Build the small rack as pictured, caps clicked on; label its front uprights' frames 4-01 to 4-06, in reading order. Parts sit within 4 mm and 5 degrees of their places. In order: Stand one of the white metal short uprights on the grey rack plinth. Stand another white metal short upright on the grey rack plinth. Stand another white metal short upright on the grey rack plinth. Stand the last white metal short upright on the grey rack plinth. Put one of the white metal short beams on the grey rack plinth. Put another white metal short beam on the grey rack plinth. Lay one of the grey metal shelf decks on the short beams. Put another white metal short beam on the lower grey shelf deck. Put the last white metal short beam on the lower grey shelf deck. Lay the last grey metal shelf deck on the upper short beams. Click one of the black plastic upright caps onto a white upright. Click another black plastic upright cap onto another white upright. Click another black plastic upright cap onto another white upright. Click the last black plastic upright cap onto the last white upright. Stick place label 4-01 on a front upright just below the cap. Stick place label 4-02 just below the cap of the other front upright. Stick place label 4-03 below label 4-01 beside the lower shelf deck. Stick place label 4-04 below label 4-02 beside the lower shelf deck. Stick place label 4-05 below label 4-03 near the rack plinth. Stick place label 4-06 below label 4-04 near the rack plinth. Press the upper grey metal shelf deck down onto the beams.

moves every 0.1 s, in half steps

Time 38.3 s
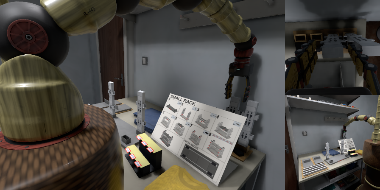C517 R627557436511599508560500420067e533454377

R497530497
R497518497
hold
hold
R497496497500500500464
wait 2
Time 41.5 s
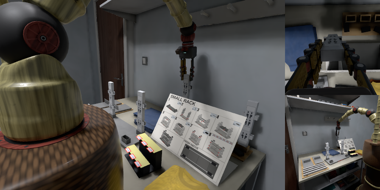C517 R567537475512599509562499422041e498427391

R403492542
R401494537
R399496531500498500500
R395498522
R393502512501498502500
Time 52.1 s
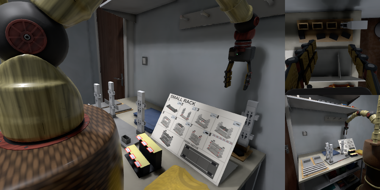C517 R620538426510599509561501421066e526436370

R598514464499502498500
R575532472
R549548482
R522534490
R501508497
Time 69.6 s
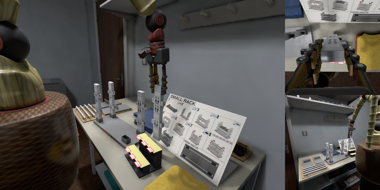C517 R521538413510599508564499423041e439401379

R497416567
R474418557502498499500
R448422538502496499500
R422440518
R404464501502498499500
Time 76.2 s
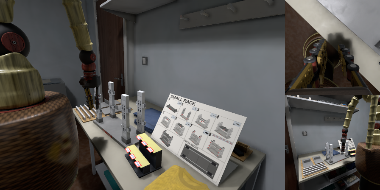C517 R431576446501600507600500491024e415410406

B497511500
B495520500
R494496500 B493527500
B492534500
B491539499
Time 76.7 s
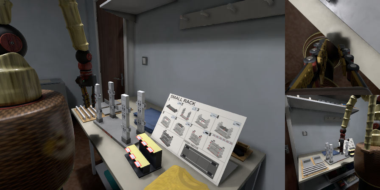C517 R422576453501600507600500491024e406410414

B490543499
B489546500
B489547500
B489545500
B489543500
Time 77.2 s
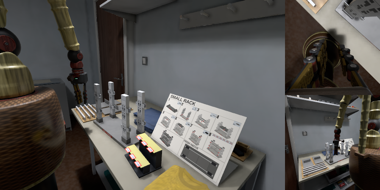C517 R402576470501600506600500491024e387410430

B490539500
B492534500
B494528500
B495520500
B497512500
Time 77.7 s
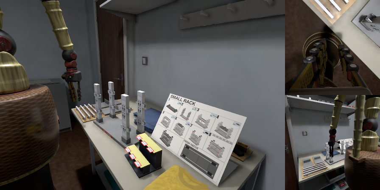C517 R389576481501600506600499491024e374410441

hold
hold
hold
hold
R496498501
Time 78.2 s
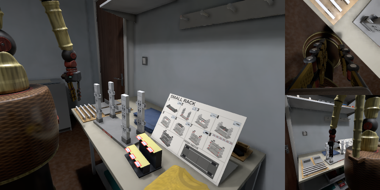C517 R389576481501600507600500491024e373410442

hold
hold
hold
R489516521500496500500
R475534548500490500500
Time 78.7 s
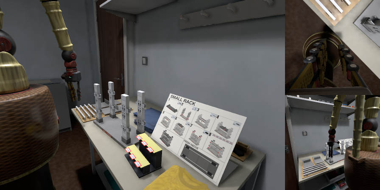C517 R388577484501600507600500492024e373411445

R466548564498480501500
R464550569498472501500
R467542566498468501500
R475528560500466500500
R487510558500466500500
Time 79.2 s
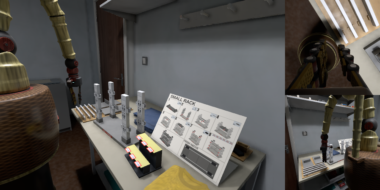C517 R380590502500600503599500517024e371423462

R496496557498466501500
R494496560498466501500
R487508558498466501500
R476524556499466498500
R466536553499466498500
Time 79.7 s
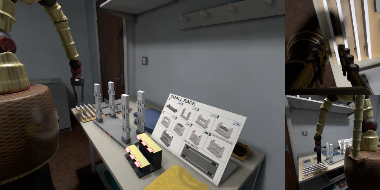C517 R376593519499600501588500547024e368430472

R470548539499474498500
R480550527500482500500
R489532510
hold
hold
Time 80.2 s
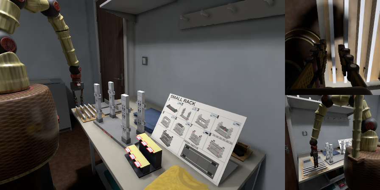C517 R371603526500600499580501560024e366439480

hold
R499526498502500499500
R498554501502498499500
R497560499
R499546498
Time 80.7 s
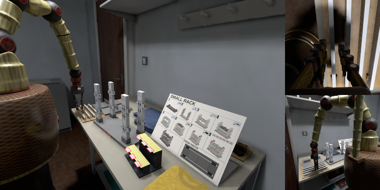C517 R371612526500600500580500560024e366446484

R500540494
R500536494
R500522496
R499504498
hold
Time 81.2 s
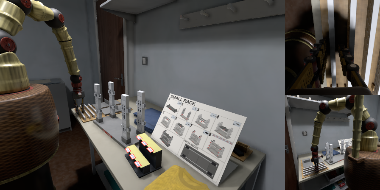C517 R371620525500600500580500560024e367453487

R499496498500500500476
hold
hold
hold
hold
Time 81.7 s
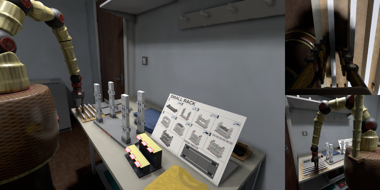C517 R371620525500600500580500560020e367453487

hold
hold
hold
hold
hold
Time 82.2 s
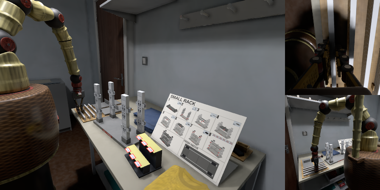C517 R371620525500600500580500560009e367453487

R499490498
R500464496
R504436492
R517418477
R531414457498498501500
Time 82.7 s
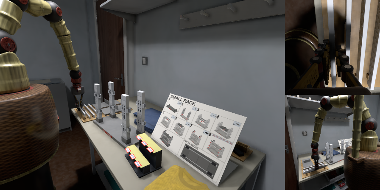C517 R373609524500600501580500560009e367443482

R542420442
R548428435
R552432434499498498500
R552432434
R550430434497498499500
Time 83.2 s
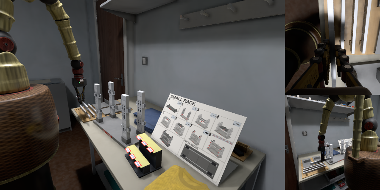C517 R386590507500600501579499561009e374425465

R550426434498496501500
R551424436
R551424441497498499500
R551422443
R550418445497498499500
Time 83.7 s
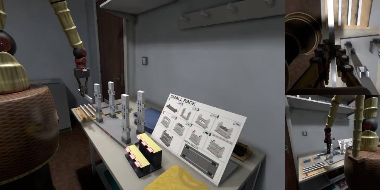C517 R400570491500600501577500563009e377409444

R551416447
R552416451497498499500
R557420451
R562424454497498499500
R571430457498496501500
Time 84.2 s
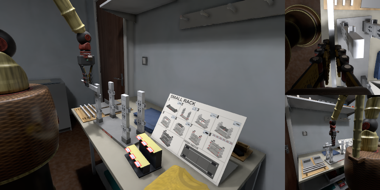C517 R414549478500600501576500565009e374399425

R583440461
R594456467499498498500
R601470473499498498500
R606484480
R608496486497498499500
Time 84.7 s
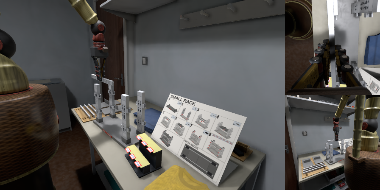C517 R439538471499600501575500566009e381398422

R606508486499496496500
R602518488
R578542490499498498500
R549570495
R525588499
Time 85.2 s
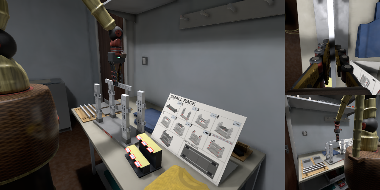C517 R462548469499600500573501568009e399406428

R510592503
R504592505
R504592505
R506594504
R506592504
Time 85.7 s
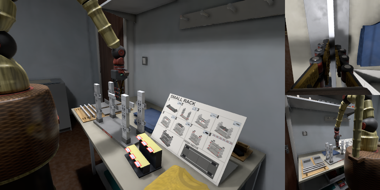C517 R465573470499600499573501568009e412420436

R504582505
R503566503
R500538500
hold
R499496498
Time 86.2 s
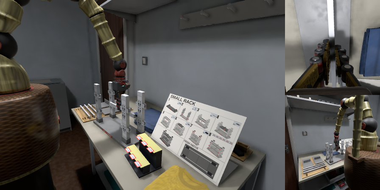C517 R466588471500600500573501568009e419430441

hold
hold
hold
R500498500
R498498501
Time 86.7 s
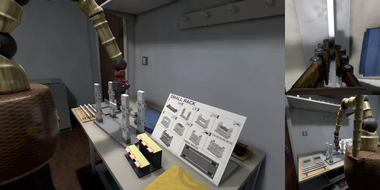C517 R466588471500600500573501568009e419430441

R498496501
hold
hold
hold
R510500505502506499500
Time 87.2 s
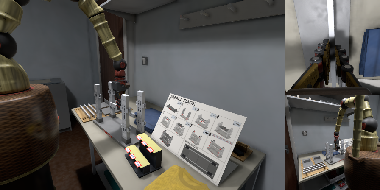C517 R466588472500600500574500568009e419430441

R521502511502512499500
R516502513502510499500
R503500509
R498496507499498498500
R502494506499494498500
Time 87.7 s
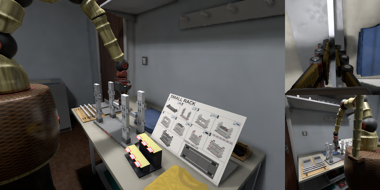C517 R469589475501600500577500564009e421432443

R507498506500492500500
R508504505501492502500
R506512500
R503518497
R500522496501500497500
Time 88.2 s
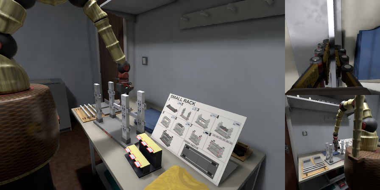C517 R471593477500600500574500568009e423435444

R499524496
R497516497
R499502498500500500500
hold
hold
R499498498500500500515
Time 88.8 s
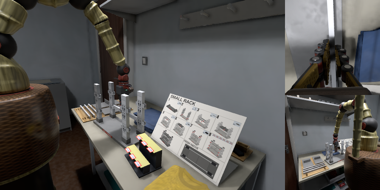C517 R471596476500600500573500568009e424438445

hold
hold
hold
hold
hold
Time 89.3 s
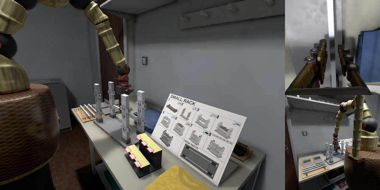C517 R471596476500600500573500568025e424438445

hold
hold
R499480496
R499452498
R494422502
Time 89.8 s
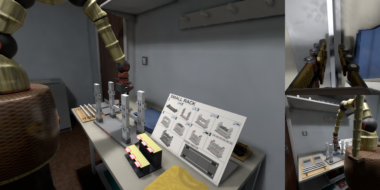C517 R471590477501600500574499568025e422435444

R482406504
R470400511
R458402520
R448408528
R442414532499502503500
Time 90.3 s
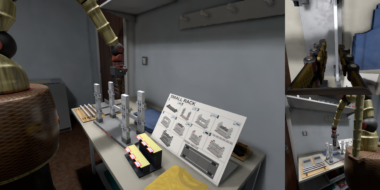C517 R461564482501600500574499568025e407417439

R438418534
R434418535501502502500
R430422535
R426428536
R421440540499502503500
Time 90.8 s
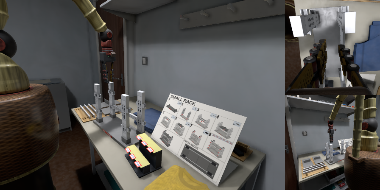C517 R442544492501600501575499566025e390405436

R415454542
R410478544499502503500
R410506544501504502500
R412536539
R421560534501502502500
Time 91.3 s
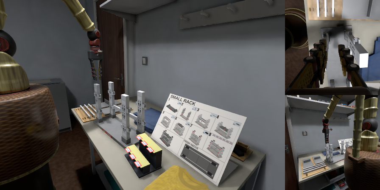C517 R419545504501600500577499564025e379402439

R430576530
R435580531501502502500
R435580531
R433578533503502501500
R434578535503502501500
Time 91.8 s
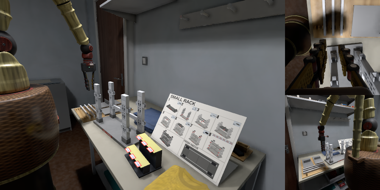C517 R401567513501600499578500563025e377412454

R438578540503502501500
R439578542
R439578544503502501500
R442578545503502501500
R442578545503502501500
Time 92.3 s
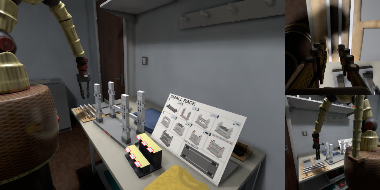C517 R385588526500600499579500561025e373427472

R450576538503502501500
R464576524
R481558511
R492526503
R497504499
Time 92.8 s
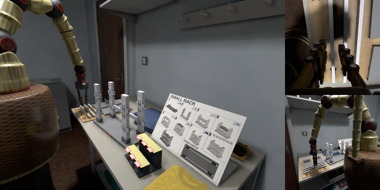C517 R379602531500600500580500560025e370440482

hold
hold
hold
hold
hold
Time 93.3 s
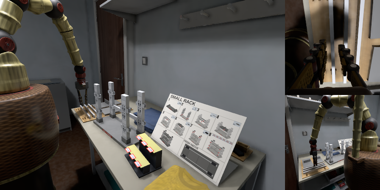C517 R378603531500600500580500561025e370441482

R499496496
hold
hold
hold
R499526498500502500500
R500552496
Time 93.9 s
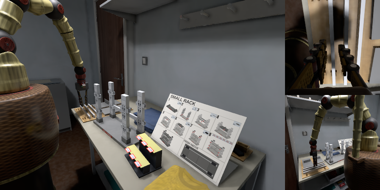C517 R378607531500600500580500560025e370442483

R500558494
R499548498500500500500
R499542496
R500536496
R500520496
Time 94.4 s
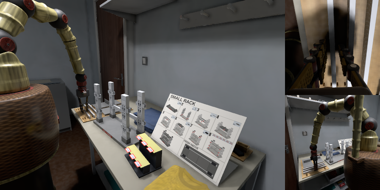C517 R378620531500600499580501560025e371454489

hold
R499496498
R499496498500500500476
hold
hold
hold
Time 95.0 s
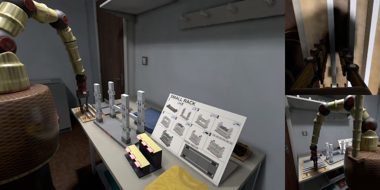C517 R378620531500600499580501560021e371455489

hold
hold
hold
hold
R499490496
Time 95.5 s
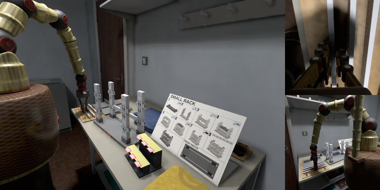C517 R378620531500600499580501560009e371455489

R500464496
R503436490502498499500
R514430458
R525440424500498500500
R535456406
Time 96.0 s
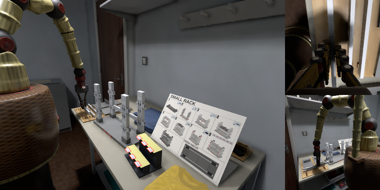C517 R382606520500600501579500561009e373441481

R540468400498498501500
R541476397
R542476399497498499500
R542476401499496498500
R546476400
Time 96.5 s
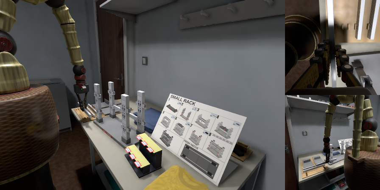C517 R394600494500600501578500563009e382431466

R551474402497498499500
R556474404497496499500
R560474409
R566474414498496501500
R575472421
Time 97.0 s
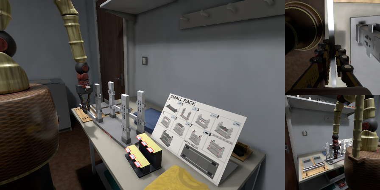C517 R410593469499600501576501565009e393423450

R581470425499498498500
R586468434499498498500
R588468439497496499500
R594472448
R595478458499496496500
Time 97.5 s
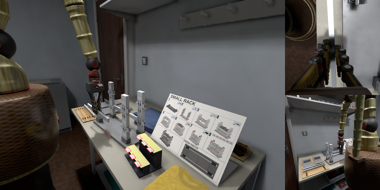C517 R434586454499600501574500567009e404419434

R584498479
R566516499
R536516506
R511504502
R499496498
